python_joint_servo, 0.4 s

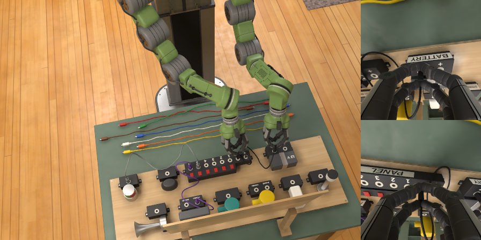R joints -30 27 8 83 132 120 67, 596 66 89, 37 6 -93, -17 98 0, 0, tips 18 -3 145, 18 6 146, -18 8 147, -18 -7 147. L joints 5 7 27 86 143 123 34, 596 222 79, 36 -6 -93, 17 99 0, 0, tips 18 3 145, 18 -6 146, -18 -8 146, -18 7 146. Torso joints 694. Base. Camera 1219 -164 1496, -49 3 -87, 19 98 -8
right.servo_j([-0.529, 0.471, 0.134, 1.451, 2.300, 2.086, 1.177])
right.gripper.move(0.000)
right.move_thumb(0.018, -0.003, 0.145)
right.move_index(0.018, 0.006, 0.146)
right.move_middle(-0.018, 0.008, 0.147)
right.move_ring(-0.018, -0.007, 0.147)
left.servo_j([0.091, 0.121, 0.464, 1.508, 2.491, 2.148, 0.596])
left.gripper.move(0.000)
left.move_thumb(0.018, 0.003, 0.145)
left.move_index(0.018, -0.006, 0.146)
left.move_middle(-0.018, -0.008, 0.146)
left.move_ring(-0.018, 0.007, 0.146)
torso.move(0.694)
base.move(0.000, 0.000, 0.000)

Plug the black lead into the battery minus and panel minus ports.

right.servo_j([-0.526, 0.469, 0.106, 1.431, 2.341, 2.015, 1.220])
right.move_thumb(0.018, 0.029, 0.122)
right.move_index(0.018, -0.037, 0.109)
right.move_middle(-0.018, -0.038, 0.108)
right.move_ring(-0.018, 0.039, 0.108)
left.servo_j([0.091, 0.128, 0.459, 1.498, 2.494, 2.146, 0.597])
left.move_thumb(0.018, -0.028, 0.122)
left.move_index(0.018, 0.038, 0.109)
left.move_middle(-0.018, 0.037, 0.109)
left.move_ring(-0.018, -0.038, 0.108)
